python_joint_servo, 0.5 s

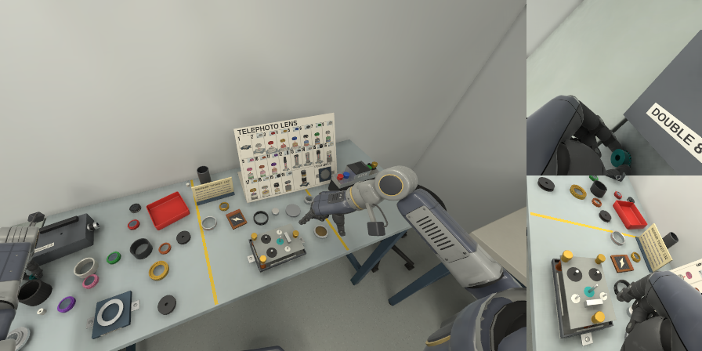R joints 74 55 -81 106 81 -78 -39, 416 -207 172, 0 0 -100, 42 91 0, 70, tips 15 -13 123, 15 102 125, 6 43 74, -10 40 66, -21 39 60. L joints 65 53 -60 41 8 -68 79, 434 674 16, 0 0 -100, 12 -99 0, 5, tips 15 -32 124, 15 -61 125, 7 -44 70, -10 -40 61, -21 -39 55. Torso joints 688. Base. Camera 114 -8 702, 70 -8 -71, -11 -99 0
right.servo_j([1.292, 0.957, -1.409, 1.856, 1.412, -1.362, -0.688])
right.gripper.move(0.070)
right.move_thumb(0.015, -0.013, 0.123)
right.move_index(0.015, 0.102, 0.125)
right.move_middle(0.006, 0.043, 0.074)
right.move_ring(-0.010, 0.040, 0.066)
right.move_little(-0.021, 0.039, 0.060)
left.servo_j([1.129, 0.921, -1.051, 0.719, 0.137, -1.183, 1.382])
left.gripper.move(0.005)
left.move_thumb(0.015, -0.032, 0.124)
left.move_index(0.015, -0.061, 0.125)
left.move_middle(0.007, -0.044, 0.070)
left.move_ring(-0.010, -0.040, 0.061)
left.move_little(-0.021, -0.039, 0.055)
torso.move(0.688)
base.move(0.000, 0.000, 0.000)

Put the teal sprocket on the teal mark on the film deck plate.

right.gripper.move(0.071)
right.move_thumb(0.015, -0.012, 0.123)
right.move_index(0.015, 0.106, 0.124)
right.move_middle(0.006, 0.043, 0.075)
right.move_ring(-0.010, 0.040, 0.067)
left.servo_j([1.155, 0.926, -1.044, 0.794, 0.138, -1.244, 1.358])
left.gripper.move(0.000)
left.move_thumb(0.016, -0.040, 0.122)
left.move_index(0.017, -0.053, 0.123)
left.move_middle(0.007, -0.044, 0.065)
left.move_ring(-0.010, -0.041, 0.057)
left.move_little(-0.021, -0.041, 0.052)
